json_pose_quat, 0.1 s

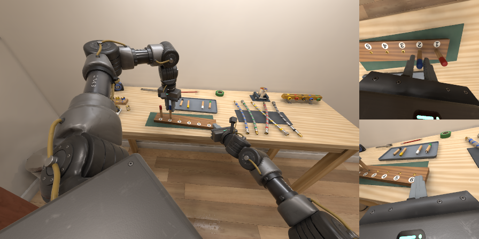R 593 354 33, 45 83 -33, 88 -47 0, 0. L 464 569 87, 2 1 -100, -40 92 0, 23. Camera 104 64 535, 49 58 -65, 76 -64 0
{"right": {"position": [0.593, 0.354, 0.033], "rotation": [0.299, -0.700, -0.417, -0.497], "gripper": 0.000}, "left": {"position": [0.464, 0.569, 0.087], "rotation": [0.011, -0.204, 0.979, 0.001], "gripper": 0.023}}

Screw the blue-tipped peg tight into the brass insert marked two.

{"right": {"position": [0.594, 0.352, 0.026], "rotation": [0.294, -0.705, -0.419, -0.491]}, "left": {"position": [0.465, 0.569, 0.085], "rotation": [0.003, -0.205, 0.979, -0.001]}}
